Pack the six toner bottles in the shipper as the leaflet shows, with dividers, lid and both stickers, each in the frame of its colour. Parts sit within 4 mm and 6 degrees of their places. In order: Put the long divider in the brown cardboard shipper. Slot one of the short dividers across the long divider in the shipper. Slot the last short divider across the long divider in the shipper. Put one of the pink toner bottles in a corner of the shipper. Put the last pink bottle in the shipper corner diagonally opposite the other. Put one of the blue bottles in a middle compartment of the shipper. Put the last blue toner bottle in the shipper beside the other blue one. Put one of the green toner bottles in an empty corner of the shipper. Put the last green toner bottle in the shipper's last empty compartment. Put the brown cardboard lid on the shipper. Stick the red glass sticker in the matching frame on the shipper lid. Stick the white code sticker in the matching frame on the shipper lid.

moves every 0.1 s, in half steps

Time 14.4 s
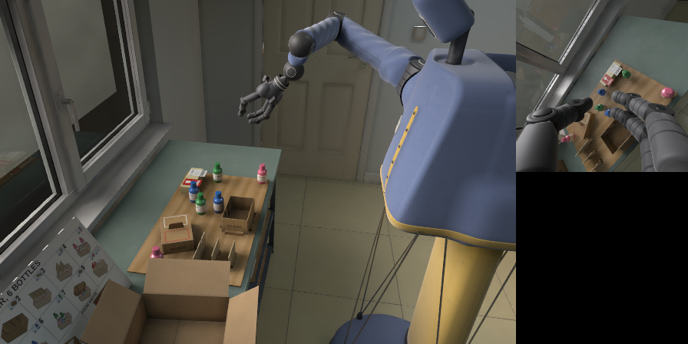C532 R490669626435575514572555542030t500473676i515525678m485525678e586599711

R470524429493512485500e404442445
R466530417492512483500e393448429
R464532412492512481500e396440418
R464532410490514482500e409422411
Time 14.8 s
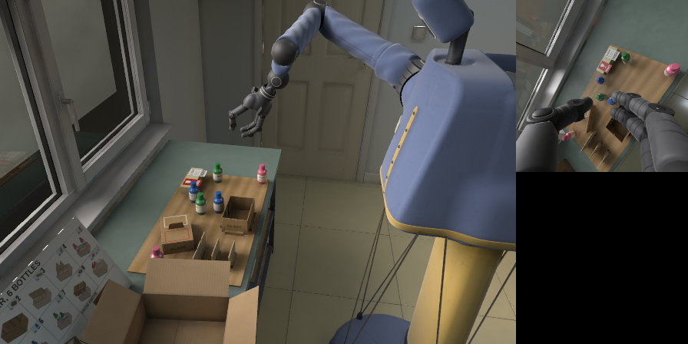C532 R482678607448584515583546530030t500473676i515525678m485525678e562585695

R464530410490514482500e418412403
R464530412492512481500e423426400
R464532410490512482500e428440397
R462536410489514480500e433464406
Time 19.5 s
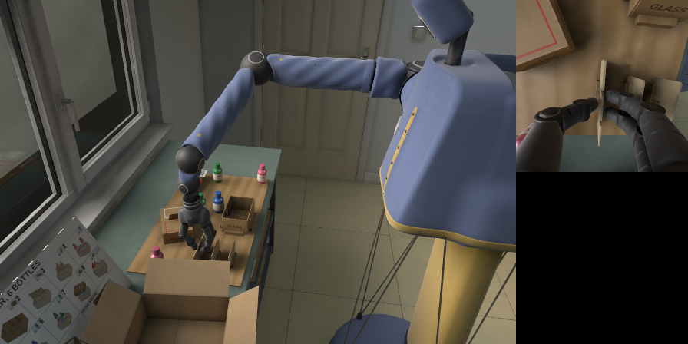C532 R450754528507600499598493484010t500483676i515515678m485515678e501614606

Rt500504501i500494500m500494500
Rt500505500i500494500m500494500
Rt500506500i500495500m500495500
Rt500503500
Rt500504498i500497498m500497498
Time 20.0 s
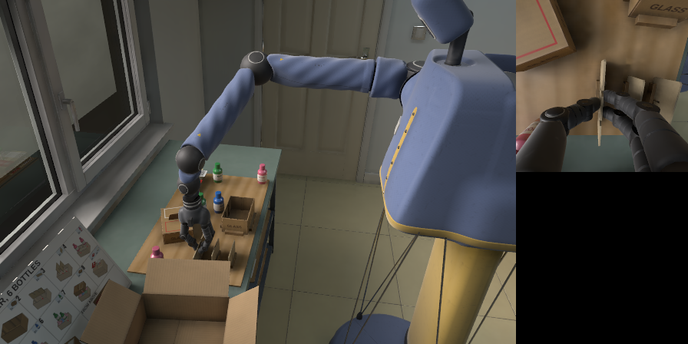C532 R450754528507600499598493484000t500487677i515509679m485509679e501614606

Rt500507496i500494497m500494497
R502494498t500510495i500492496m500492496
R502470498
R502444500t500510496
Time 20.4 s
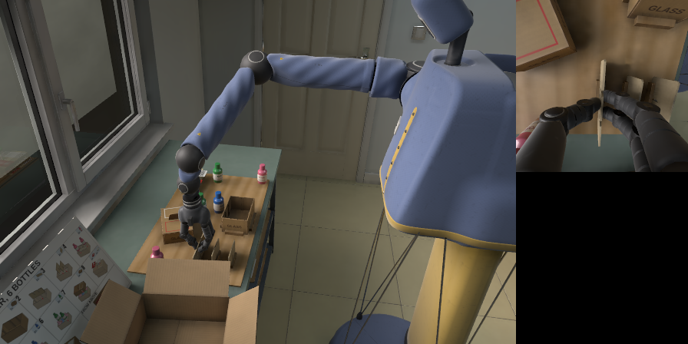C532 R450752528507600499598492484000t500488677i515509678m485509678e501613606

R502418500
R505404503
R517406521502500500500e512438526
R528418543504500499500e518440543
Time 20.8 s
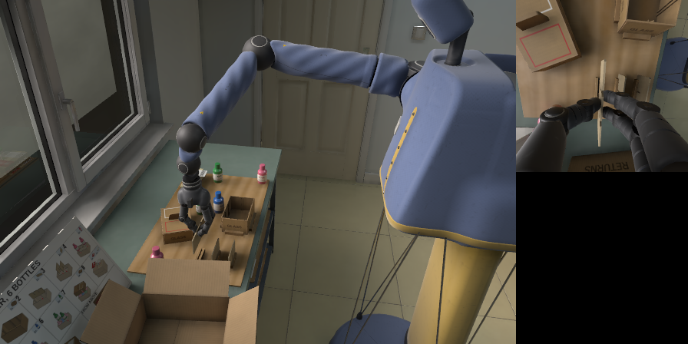C532 R451735529507600499599493484000t500488676i515509678m485509678e503600612

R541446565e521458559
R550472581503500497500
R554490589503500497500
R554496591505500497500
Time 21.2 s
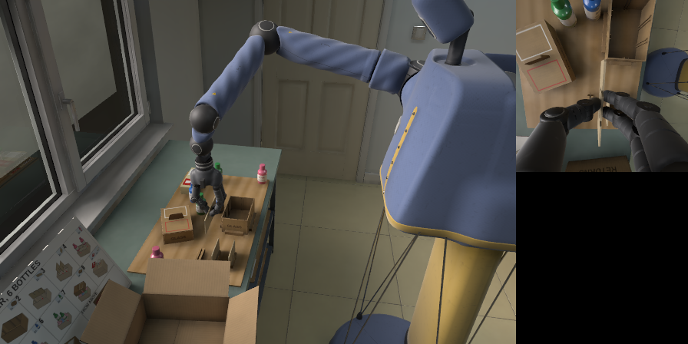C532 R461725547507600501598493484000t500488676i515509678m485509678e509592628

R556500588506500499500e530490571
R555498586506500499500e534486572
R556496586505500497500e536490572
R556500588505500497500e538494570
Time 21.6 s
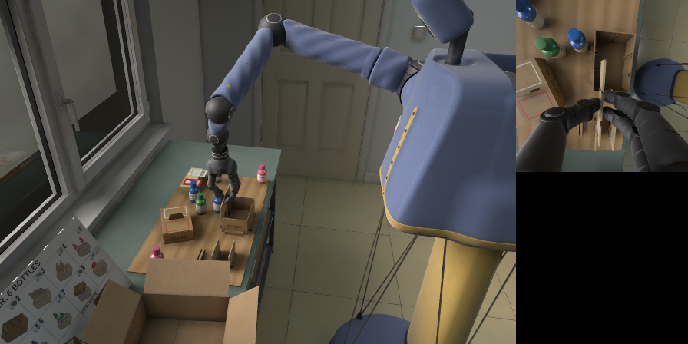C532 R473725567507600505598493484000t500488676i515509678m485509678e517589645

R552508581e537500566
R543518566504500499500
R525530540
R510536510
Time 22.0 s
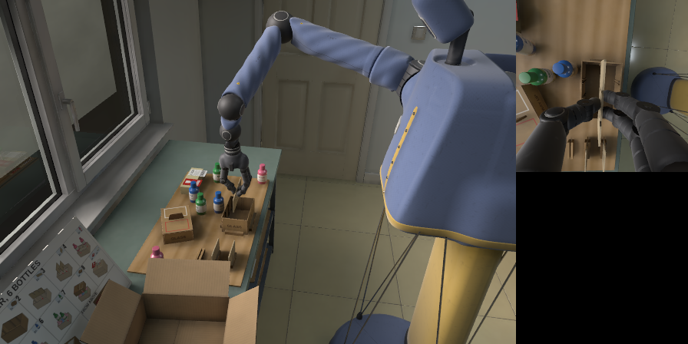C532 R482730582508599507598493484000t500488676i515509678m485509678e524590657

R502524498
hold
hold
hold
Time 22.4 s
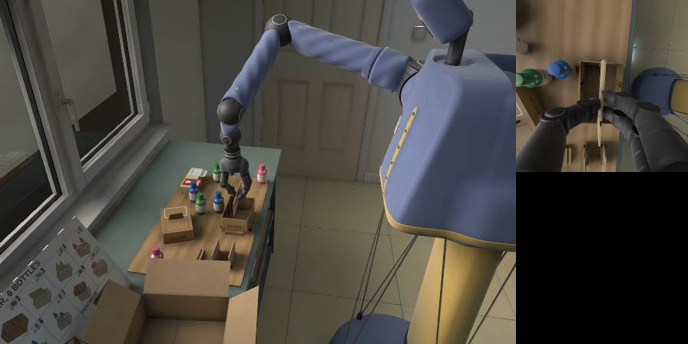C532 R482733582508599507598493484000t500488676i515509678m485509678e523593656

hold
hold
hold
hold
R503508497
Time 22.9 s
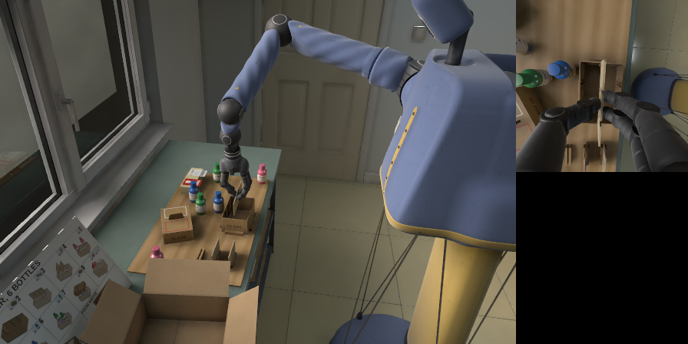C532 R482733582508599507598493484000t500488676i515509678m485509678e523593656

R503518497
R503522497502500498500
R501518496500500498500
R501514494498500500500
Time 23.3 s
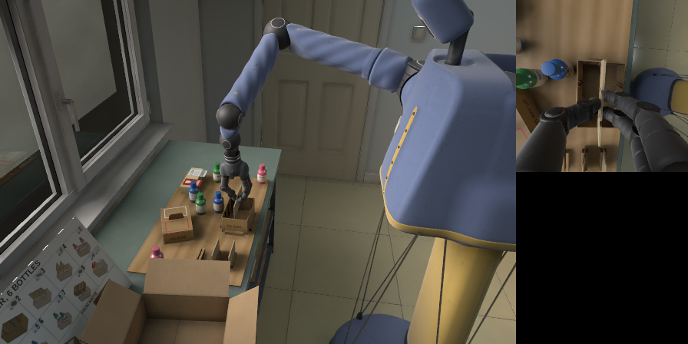C532 R482737582509599507598492484000t500488676i515509678m485509678e522596655

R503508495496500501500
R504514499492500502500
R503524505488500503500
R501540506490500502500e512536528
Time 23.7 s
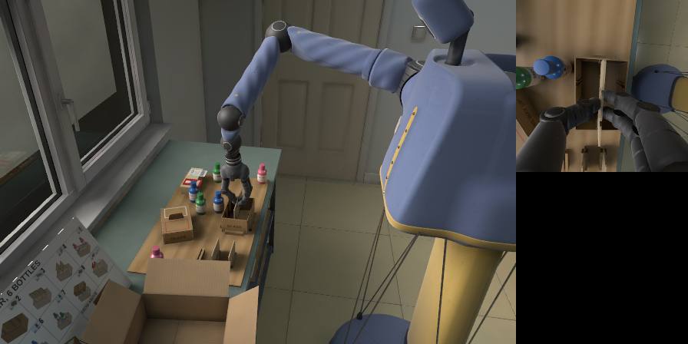C532 R483742582508600502598492484000t500488676i515509678m485509678e524600660

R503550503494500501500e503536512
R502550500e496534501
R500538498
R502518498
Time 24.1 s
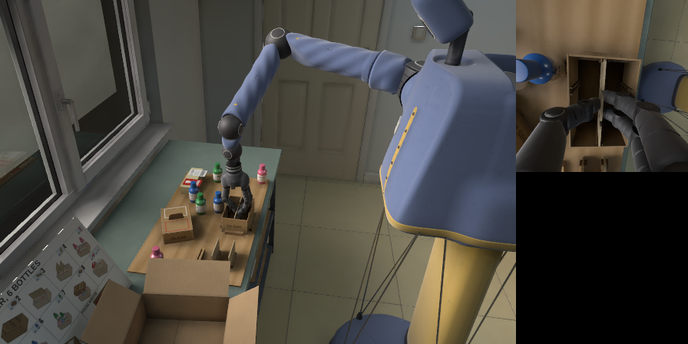C532 R483752582508600499598492484000t500488676i515509678m485509678e523606660

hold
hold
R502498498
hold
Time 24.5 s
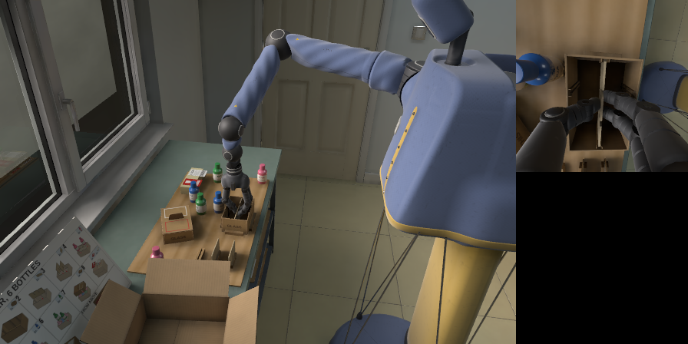C532 R483753582508600499598492484000t500488676i515509678m485509678e523607660

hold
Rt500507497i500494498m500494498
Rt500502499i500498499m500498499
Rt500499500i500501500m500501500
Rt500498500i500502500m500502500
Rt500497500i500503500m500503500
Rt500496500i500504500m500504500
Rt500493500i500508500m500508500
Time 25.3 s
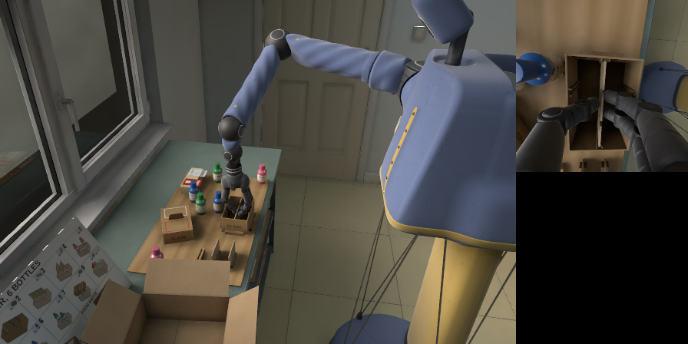C532 R483753582508600499598492484004t500485677i515511678m485511678e523607660

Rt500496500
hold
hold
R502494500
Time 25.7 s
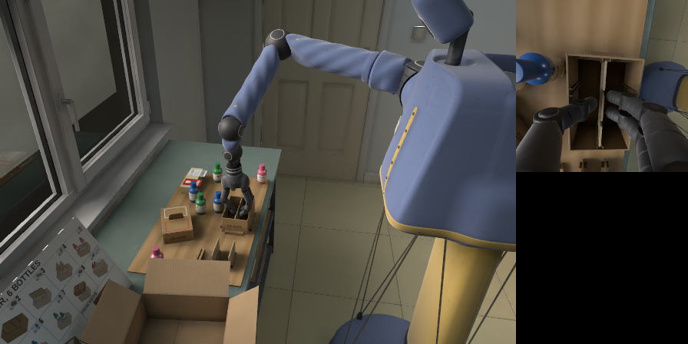C532 R483753582508600499598492484015t500480677i515517678m485518678e523607660

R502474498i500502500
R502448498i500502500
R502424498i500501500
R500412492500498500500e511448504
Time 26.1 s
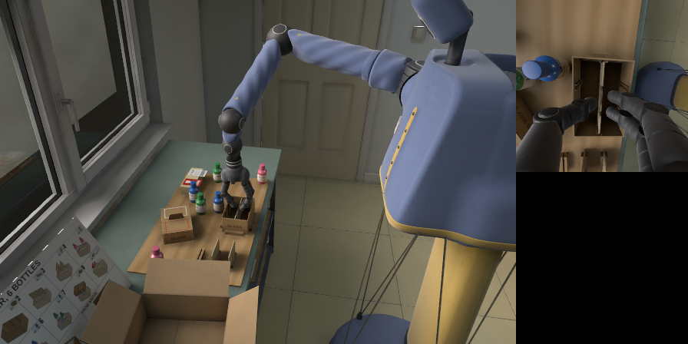C532 R483743582508600499598492484016t500480677i515519678m485518678e525601662

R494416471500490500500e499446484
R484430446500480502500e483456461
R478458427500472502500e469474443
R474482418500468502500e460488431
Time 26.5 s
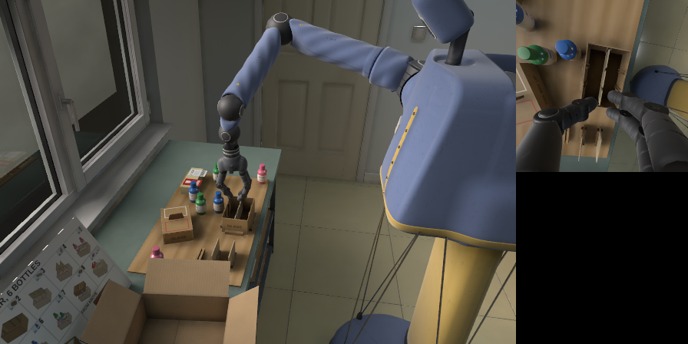C532 R479729572506600499600494498016t500480677i515519678m485518678e522591655

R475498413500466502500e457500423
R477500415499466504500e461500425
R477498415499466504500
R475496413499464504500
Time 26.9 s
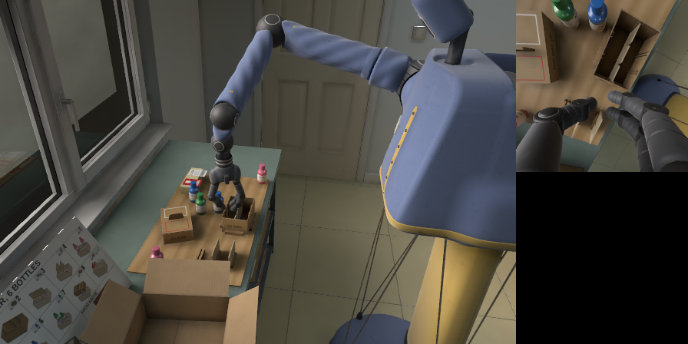C532 R474729557505600501598495520016t500480677i515519678m485518678e514589638

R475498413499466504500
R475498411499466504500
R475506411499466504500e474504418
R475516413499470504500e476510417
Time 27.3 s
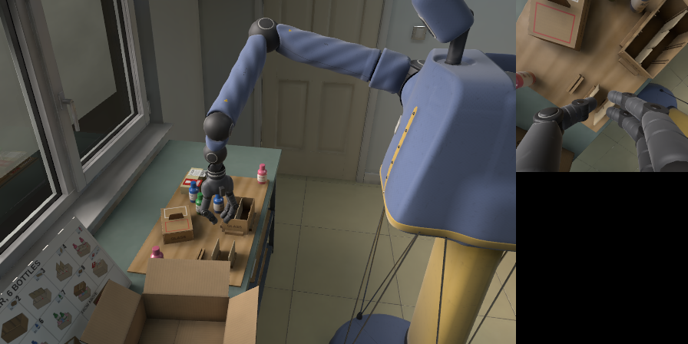C532 R468730535502600501588498548016t500480677i515519678m485518678e507589620

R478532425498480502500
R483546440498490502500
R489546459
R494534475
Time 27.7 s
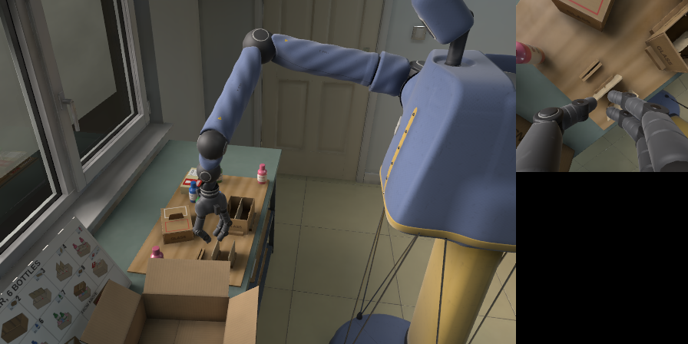C532 R464738523501600500582499557016t500480677i515519678m485518678e503596606

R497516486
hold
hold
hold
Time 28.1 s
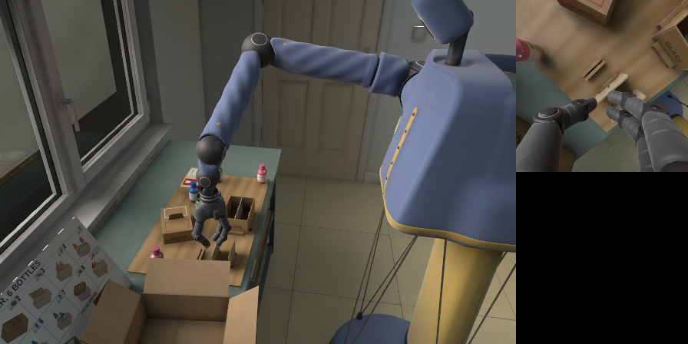C532 R463741520500600500583500557016t500480677i515519678m485518678e502598605

Rt500502500i500503499
Ri500504500
Ri500504500
Ri500505501
Ri500505501
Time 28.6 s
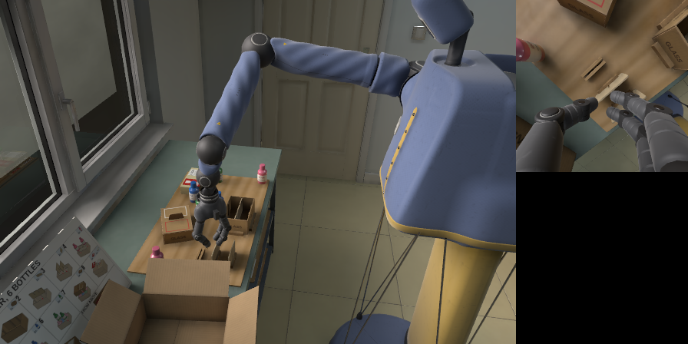C532 R463741520500600500583500556016t500482677i515523678m485518678e502598605

Ri500505500
Ri500505500
Ri500505500
Ri500506500
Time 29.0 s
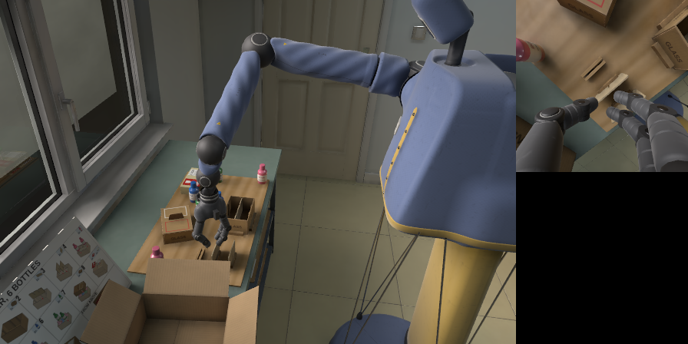C532 R463741520500600500583500556020t500482677i515530678m485518678e502598605

Ri500506500
Ri500506500
Ri500506500
R502500498i500506500
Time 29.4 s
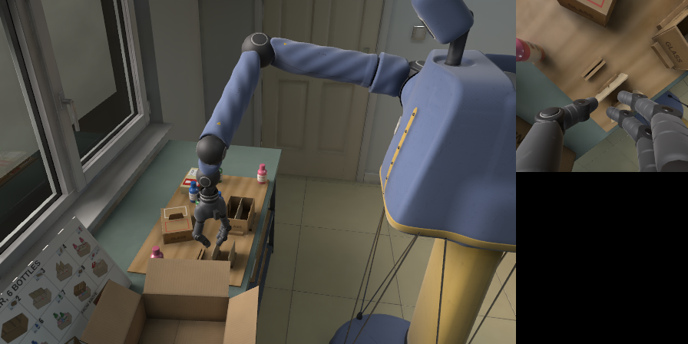C532 R463741520500600500583500556023t500482677i515537678m485518678e502598605

R502508498i500506500
R502516500i500506500
R502520500i500506500
R502520500i500506500
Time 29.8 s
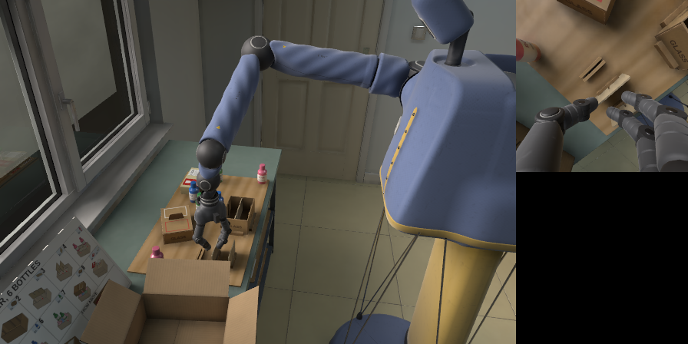C532 R463745521500600500583500557026t500482677i515543678m485518678e502601605

R502524498i500504500
R502528498
R502530500
R502530500
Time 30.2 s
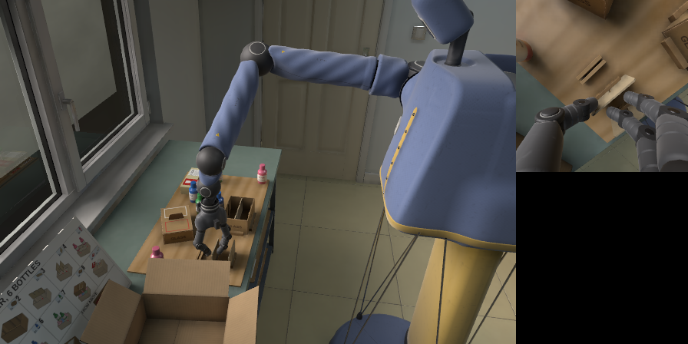C532 R463752521500600500583500556028t500482677i515546678m485518678e501605604

R502518498
R502506498
hold
hold
Rt500507499m500495500
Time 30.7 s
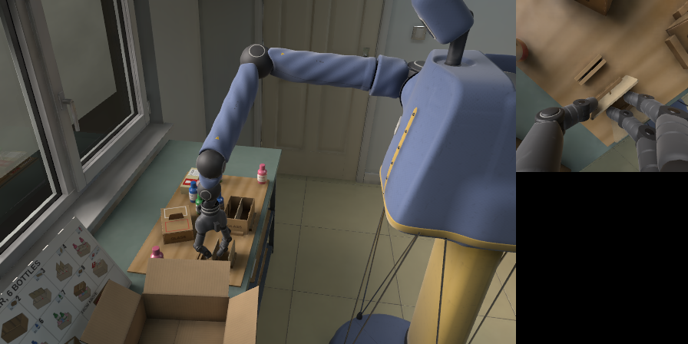C532 R463754521500600500583500556028t500482677i515546678m485518678e501607603

Rm500494499
Rt500507499m500494499
Rt500506499m500493498
Rt500504499m500493498
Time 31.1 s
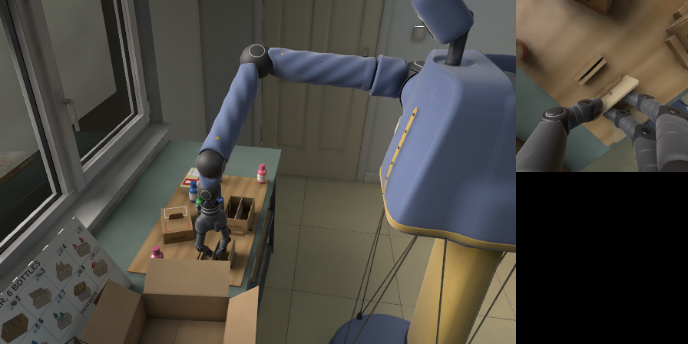C532 R463754521500600500583500556015t500491675i515546678m485511677e501607603

Rm500494498
Rt500501499m500495498
Rm500493497
Rm500493497
